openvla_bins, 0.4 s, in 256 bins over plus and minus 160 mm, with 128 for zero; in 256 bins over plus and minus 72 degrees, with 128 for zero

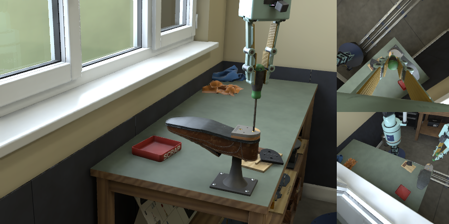R 258 -106 1281, -3 95 32, -95 7 -29, 31. Base. Camera 1429, 2 -95 -31

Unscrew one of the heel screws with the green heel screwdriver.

128 131 129 128 114 123 0 128 128 128
